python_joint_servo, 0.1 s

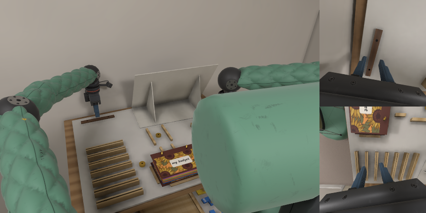R joints 124 65 -119 129 101 -83 -45, 588 -310 142, 1 0 -100, 97 26 1, 38. L joints 100 17 -114 54 110 -79 -58, 1034 125 54, 0 0 -100, -100 2 0, 36. Torso joints 530. Base. Camera -32 198 702, 80 -31 -52, -37 -93 -1
right.servo_j([2.170, 1.132, -2.085, 2.253, 1.769, -1.440, -0.788])
right.gripper.move(0.038)
left.servo_j([1.743, 0.295, -1.988, 0.942, 1.923, -1.374, -1.011])
left.gripper.move(0.036)
torso.move(0.530)
base.move(0.000, 0.000, 0.000)

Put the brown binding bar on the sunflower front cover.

left.servo_j([1.733, 0.296, -1.987, 0.944, 1.915, -1.367, -1.009])
